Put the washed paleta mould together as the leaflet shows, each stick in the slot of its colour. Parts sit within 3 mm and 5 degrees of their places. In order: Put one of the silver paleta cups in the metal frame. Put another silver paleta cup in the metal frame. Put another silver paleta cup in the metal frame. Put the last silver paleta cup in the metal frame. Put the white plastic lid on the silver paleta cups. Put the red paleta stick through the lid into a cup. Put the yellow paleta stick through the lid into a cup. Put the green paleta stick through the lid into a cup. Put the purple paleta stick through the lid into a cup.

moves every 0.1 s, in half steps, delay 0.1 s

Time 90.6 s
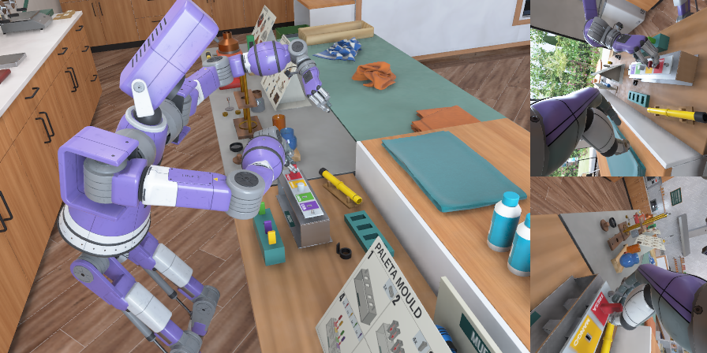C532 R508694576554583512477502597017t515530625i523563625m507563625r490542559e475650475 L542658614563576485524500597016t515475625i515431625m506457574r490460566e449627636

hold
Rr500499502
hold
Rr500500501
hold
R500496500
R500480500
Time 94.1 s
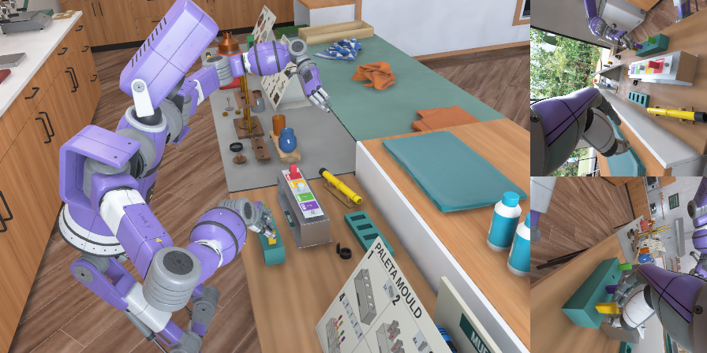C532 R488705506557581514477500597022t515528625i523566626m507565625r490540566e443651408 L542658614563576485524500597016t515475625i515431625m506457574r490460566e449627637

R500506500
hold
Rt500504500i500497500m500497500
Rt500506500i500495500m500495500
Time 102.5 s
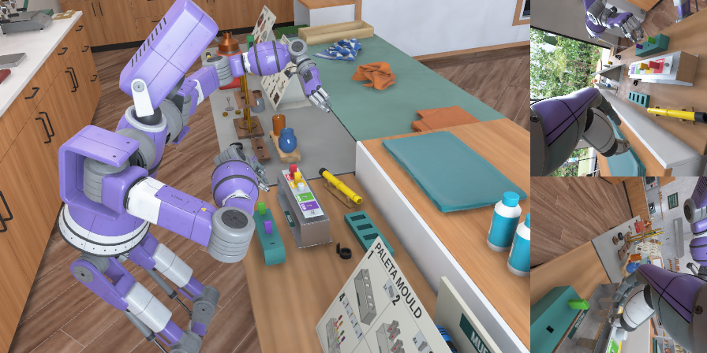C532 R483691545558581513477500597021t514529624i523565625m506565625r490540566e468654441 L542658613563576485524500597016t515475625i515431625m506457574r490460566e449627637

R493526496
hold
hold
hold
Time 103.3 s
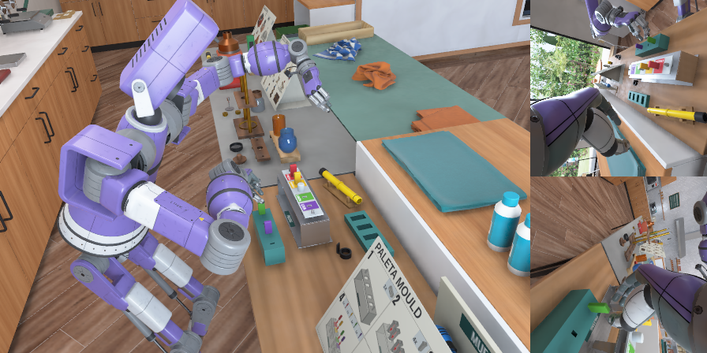C532 R480700543557581513477500597021t514529624i523565625m506565625r490540566e465660439 L542658614563576485523500597016t515475625i515431625m506457574r490460566e449627637

R500528500
R500524500
R500516500
hold
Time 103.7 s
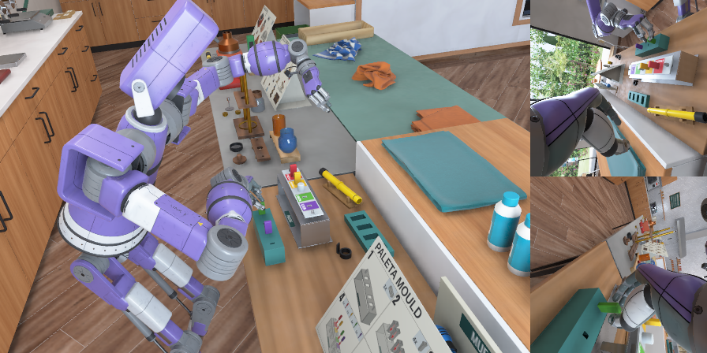C532 R480705543557581513477500597021t514529624i523565625m506565625r490540566e463663439 L542658613563576485524500597016t515475625i515431625m506457574r490460566e449627637

hold
Rt501503500i500499500m500497500
Rt501505500i500493500m500495500
Rt500505500i500491500m500495500
Rt500505500i500496500m500495500
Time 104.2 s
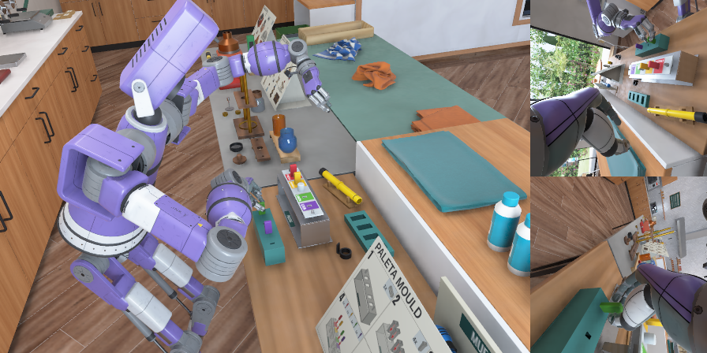C532 R480707543557581513477500597019t515530624i523565625m506564625r490540566e463664439 L542658613563576485524500597016t515475625i515431625m506457574r490460566e449627637

Rt500501500m500499500
Rt500504499i500499500m500498499r500500499
Rt501509497i499495499m500496498r500500497
Rt501509497m500495498
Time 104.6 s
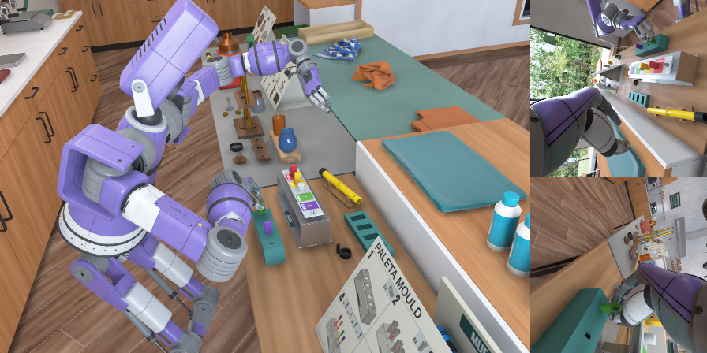C532 R480707543557581513477500597009t515535625i524559625m506559625r490540566e463664439 L542658613563576485524500597016t515475625i515431625m506457574r490460566e449627637

Rr500500497
Rr500500497
hold
Rr500501497
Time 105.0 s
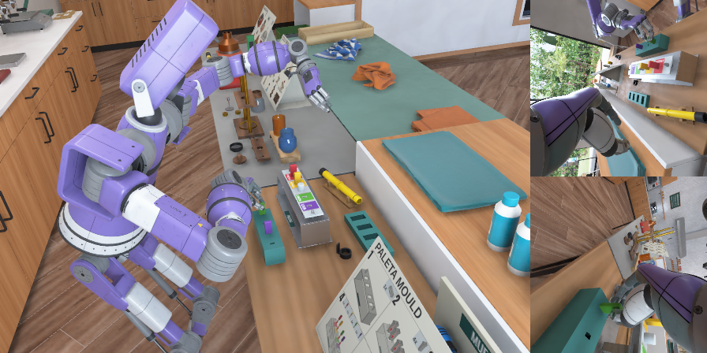C532 R480707543557581513477500597006t515537624i523558625m506558625r490540562e463664439 L542658613563576485524500597016t515475625i515431625m506457574r490460566e449627637

Rt500507498r500501497
R500496500
R500480500t500505499m500497499r500501498
R500458500i500497499m500498499
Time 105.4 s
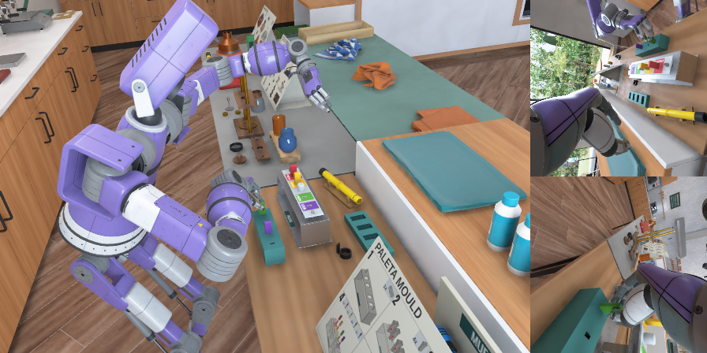C532 R480706543557581513477500597006t515536624i523558625m506558625r490541558e463664439 L542658613563576485524500597016t515475625i515431625m506457574r490460566e449627637

R500434500r500501499
R500416500t500505498i500498499r500501500e526442503
R506420500r500500501e526438503
R516430500
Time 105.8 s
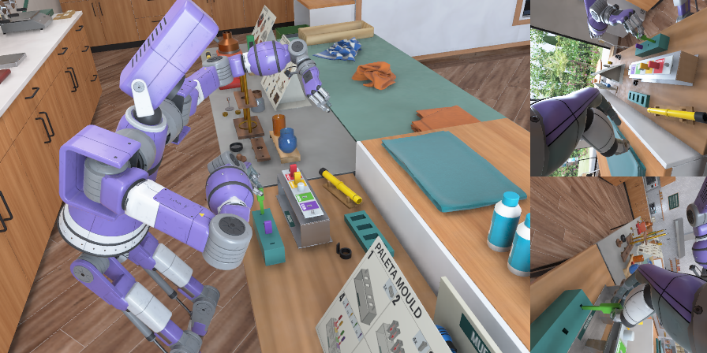C532 R480691543558581513477500597007t515536624i524558625m506558625r490542557e467656439 L542658613563576485524500597016t515475625i515431625m506457574r490460566e449627637

R541434502t500504499
R565438502500498502500r500500501
R582444502
R590448502500498500500m500498500
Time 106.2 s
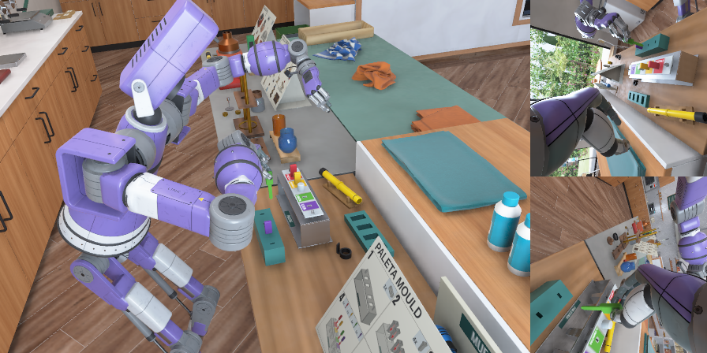C532 R490677543557581513477500597007t515536624i524558625m506558625r490542558e471643440 L542658613563576485523500597016t515475625i515431625m506457574r490460566e449627637

R592458503
R593468501500498498500
R574488500
R549508500
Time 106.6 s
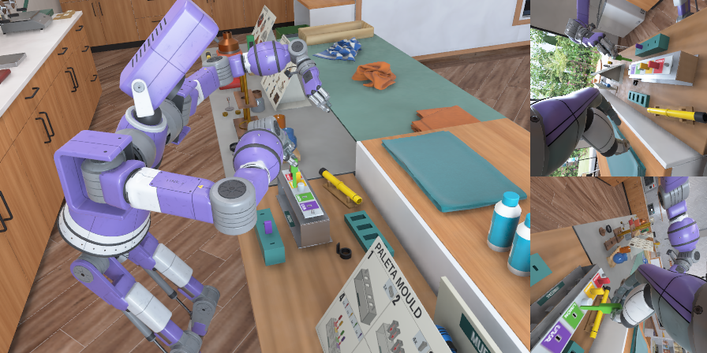C532 R510669543557581514475501597007t515536624i524558625m507558625r490542559e473634442 L542658614563576485523500597016t515475625i515431625m506457574r490460566e449627637

R527524501500500500500
R508530500
R500522500
hold
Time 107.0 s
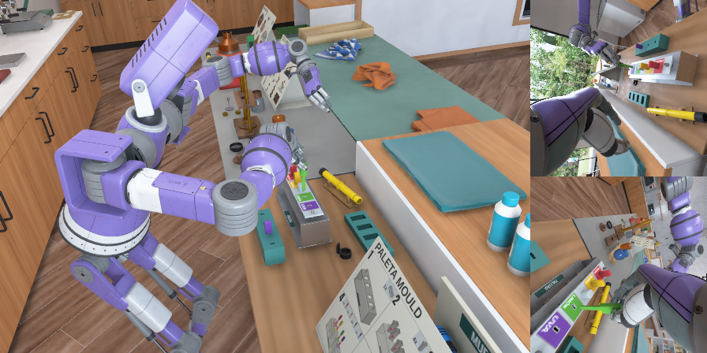C532 R515673544556581514475500597007t515536624i524558625m507558625r490542559e473636444 L542658613563577485523500597016t515475625i515431625m506457574r490460566e449627637

hold
hold
R500508500505498497500
R498516500508498494500
R498522500505498495500
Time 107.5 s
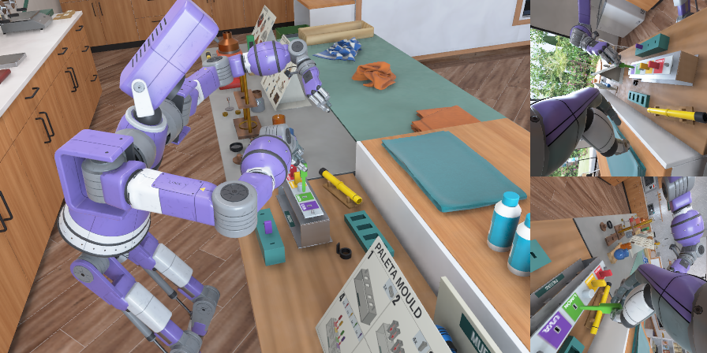C532 R515675544557581516475499597007t515536624i524558625m507558625r490542559e473638443 L542658614563576485524500597016t515475625i515431625m506457574r490460566e449627637

R498522501503498497500e497510497
R500516502
Rt501504499m499497498
hold
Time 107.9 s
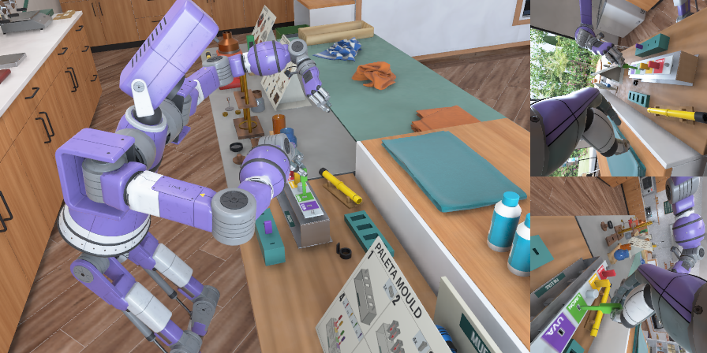C532 R514679544559578519473497596007t515536624i524558625m507558625r490542559e472641442 L542658613563576485524500597016t515475625i515431625m506457574r490460566e449627637

hold
R500500500
R499504498
R499510498m500499500
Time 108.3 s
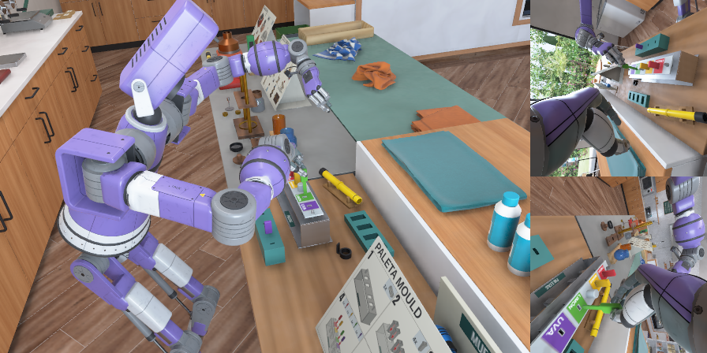C532 R514679544559578519473497596007t515536624i524558625m506557625r490542559e472641442 L542658613563576485524500597016t515475625i515431625m506457574r490460566e449627637

R500512500
R500508500
hold
hold
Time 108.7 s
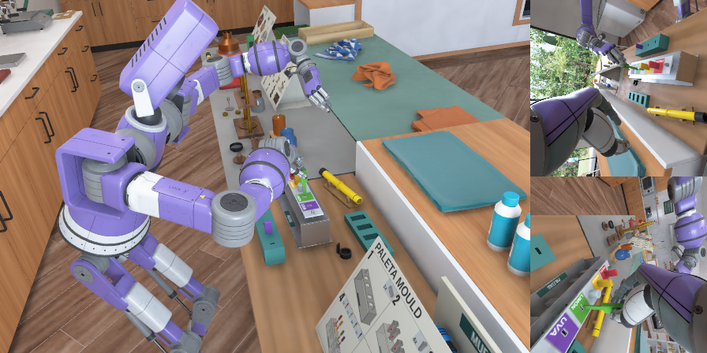C532 R514681544559578519473497596007t515536624i524558625m506558625r490542559e472642441 L542658613563576485524500597016t515475625i515431625m506457574r490460566e449627637

hold
R500496500
R502492500
R502492500
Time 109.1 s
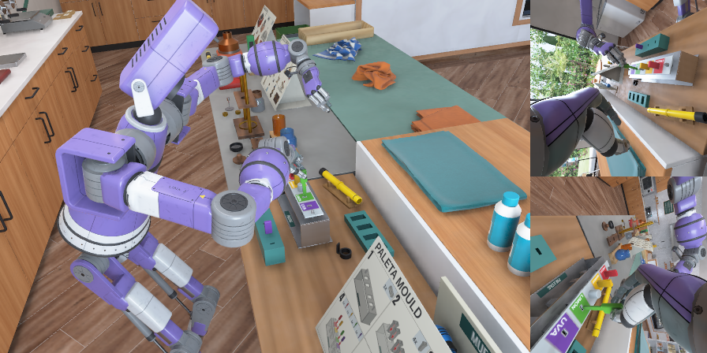C532 R514680544559578518473497596007t515536624i524558625m506558625r490542559e472642441 L542658613563576485524500597016t515475625i515431625m506457574r490460566e449627637

hold
hold
hold
R497500497
R495500495
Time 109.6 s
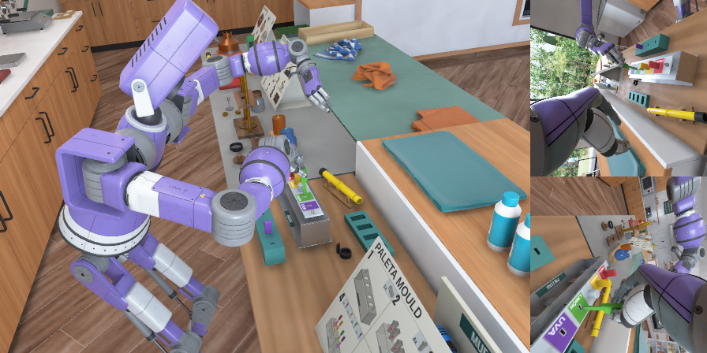C532 R514679544559578518473497596007t515536624i524558625m506558625r490542559e472642441 L542658613563576485524500597016t515475625i515431625m506457574r490460566e449627637

hold
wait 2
R500502500
R500506500
R500510500
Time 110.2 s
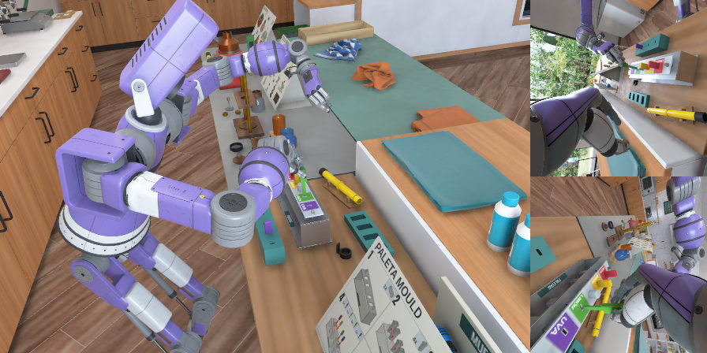C532 R514680543559578519473497596007t515536624i524558625m506558625r490542559e472642441 L542658613563576485524500597016t515475625i515431625m506457574r490460566e449627637

R500512500
Rt500504499m500497499
hold
hold
